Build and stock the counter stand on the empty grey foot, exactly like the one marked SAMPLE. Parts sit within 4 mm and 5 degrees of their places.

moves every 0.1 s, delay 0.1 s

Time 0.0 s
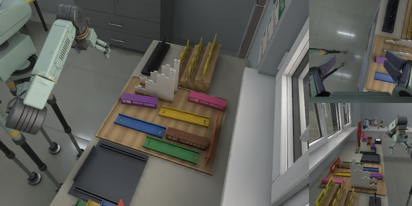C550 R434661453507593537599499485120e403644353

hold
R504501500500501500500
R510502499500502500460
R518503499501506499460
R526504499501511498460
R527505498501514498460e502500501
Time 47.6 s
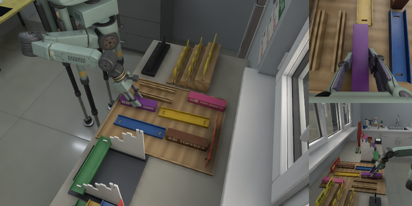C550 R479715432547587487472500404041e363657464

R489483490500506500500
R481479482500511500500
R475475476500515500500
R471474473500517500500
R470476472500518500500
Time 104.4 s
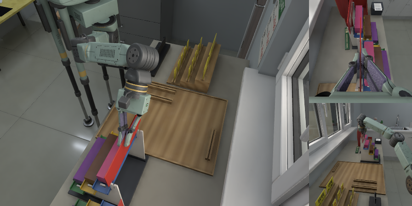C550 R479651337478576439406500534002e433640432

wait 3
R500500500
R500501499
R500502498
R501504498
R500504498
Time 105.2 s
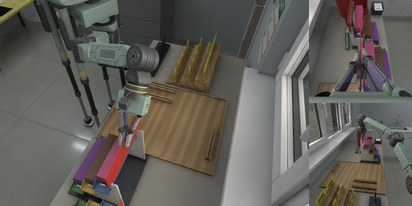C550 R479652336478576439406500534002e433641432

R500504498
R500505499
R501506500
R501505500
R501505500
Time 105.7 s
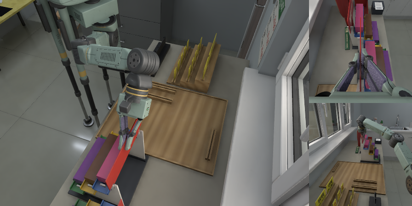C550 R479655336478576439406500534002e433642431

R501505500
R500505500
R500505501
R501505501
R501504500
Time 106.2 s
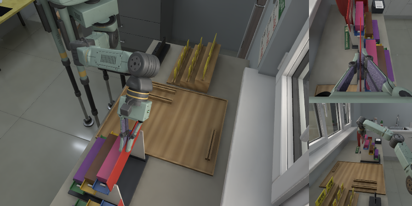C550 R479657336478576439406500534002e431643431

R500505500499500500500
R500505501
R500505501499500501500
R500505500
R500505500
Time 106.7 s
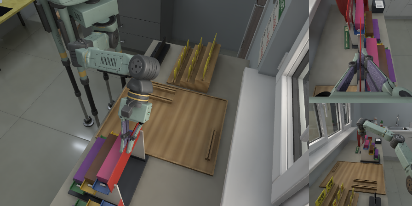C550 R480660336477575438406499534002e430644430

R500505500
R500505500
R500504500
hold
hold
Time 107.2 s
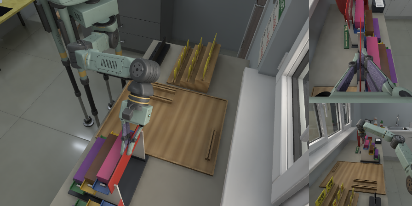C550 R480662336477575438406499534002e429645430

hold
R500500500500500500514
R500499500
hold
hold
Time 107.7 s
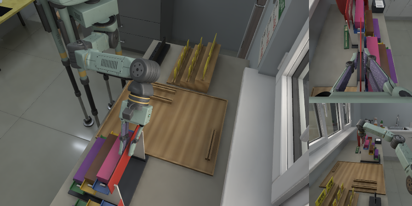C550 R480662336477575438406499534020e429645430

hold
hold
hold
R501495504
R504488510
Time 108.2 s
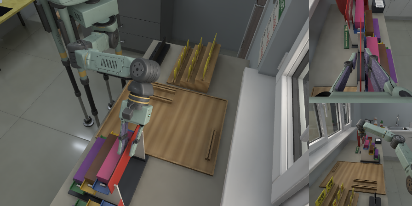C550 R480661337477575438406499534020e429645430

R506479517
R508473521498500499540
R506473520493500498500
R501475516488500496500e479497504
R497475512485500495500e474505502
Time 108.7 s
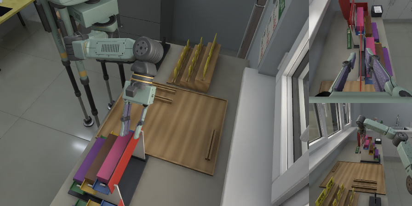C550 R483648346480569430406506534034e423639433

R494475510483500495500e473505503
R493473510483500495500e476507502
R492472511485500495500e480507502
R494479509491501497500
R496485507495501499500
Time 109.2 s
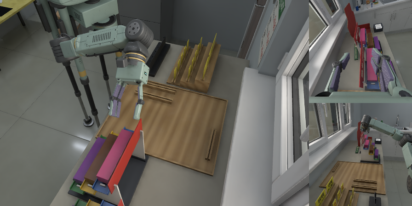C550 R479634352485549414407523530060e412642435

R499491504498500500500
R499495502
hold
hold
hold
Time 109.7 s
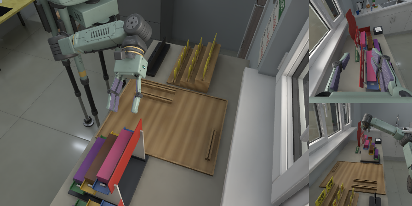C550 R478632353485547413408524529060e411641435

hold
hold
hold
hold
hold
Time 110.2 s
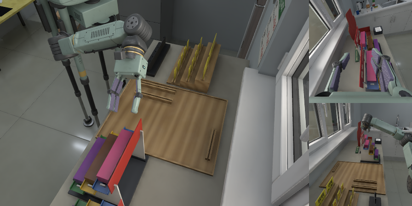C550 R478632353485547413407524529060e411641435

hold
hold
hold
hold
hold
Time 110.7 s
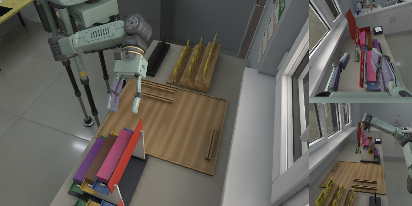C550 R478632353485547413407524529060e411641435

done
